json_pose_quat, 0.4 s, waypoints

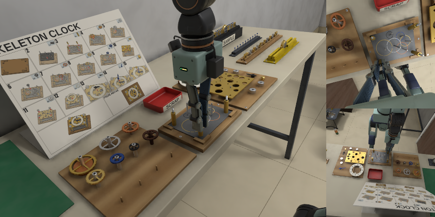R 402 60 52, 0 0 -100, -1 -100 0, 10. Base. Camera 130 451 396, 60 -60 -53, -75 -65 -11
{"arm": {"position": [0.402, 0.060, 0.052], "rotation": [0.002, 1.000, -0.006, -0.002], "gripper": 0.010}, "base": [0.000, 0.000, 0.000]}

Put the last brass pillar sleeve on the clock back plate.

{"arm": {"position": [0.402, 0.060, 0.050], "rotation": [0.005, 1.000, -0.006, 0.001], "gripper": 0.008}}
